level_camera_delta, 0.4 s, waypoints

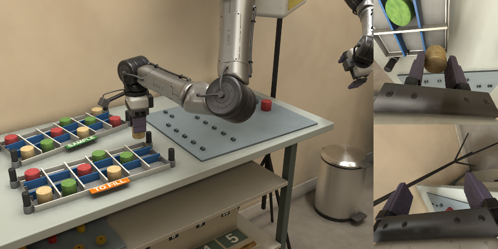R 584 485 1508, -7 69 72, 23 71 -67, 94. L -147 549 1196, 1 100 0, -31 0 95, 37. Base. Camera 644, 0 42 91, 100 0 0

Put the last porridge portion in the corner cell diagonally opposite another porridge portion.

R500500500 L496522498500500501496
